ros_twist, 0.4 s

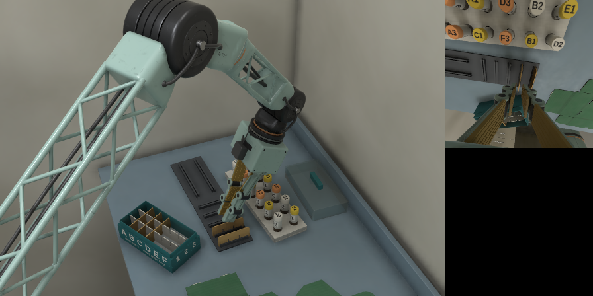R 498 -627 84, -3 43 -90, -100 -6 0, 16. Base. Camera -511 -268 1165, 73 -25 -63, -35 -94 -3

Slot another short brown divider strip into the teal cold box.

twist: {linear: {x: -0.001, y: 0.000, z: -0.017}, angular: {x: 0.00, y: 0.00, z: -0.01}}
gripper: {position: 0.016}
cmd_vel: {linear: {x: 0.000, y: 0.000}, angular: {z: 0.000}}
